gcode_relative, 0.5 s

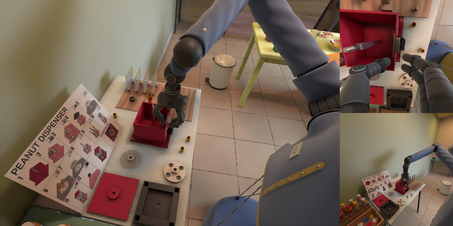R 631 -43 135, 5 1 -100, -96 -29 -5, 28, tips 0 -26 176, 15 24 178, -15 24 178. Base. Camera 402 451 788, 28 -61 -74, -89 -46 5

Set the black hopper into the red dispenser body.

G91 G1 X-21.5 Y54.3 Z15.9 A0.7 B0.4 C-16.0 S77.9
M100 (thumb) 0.0 -28.7 0.7
M100 (index) 0.0 29.0 0.1
M100 (middle) 0.0 29.5 0.1
